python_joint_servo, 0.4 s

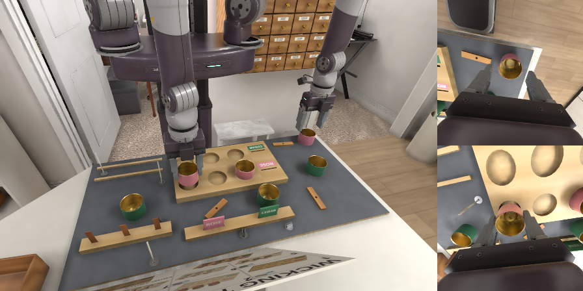R joints -26 43 29 105 0 4 26, 351 -48 77, 0 0 -100, 0 100 0, 55. L joints 53 28 49 103 -32 0 -21, 224 405 82, 0 0 -100, 0 100 0, 72. Torso joints 891. Base. Camera 796 -77 513, -76 20 -62, 24 97 1
right.servo_j([-0.449, 0.746, 0.503, 1.829, -0.004, 0.062, 0.452])
right.gripper.move(0.055)
left.servo_j([0.922, 0.484, 0.862, 1.797, -0.551, 0.001, -0.371])
left.gripper.move(0.072)
torso.move(0.891)
base.move(0.000, 0.000, 0.000)

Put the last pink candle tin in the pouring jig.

right.servo_j([-0.448, 0.755, 0.505, 1.823, -0.004, 0.056, 0.452])
right.gripper.move(0.045)
left.servo_j([0.921, 0.484, 0.887, 1.774, -0.551, 0.000, -0.370])
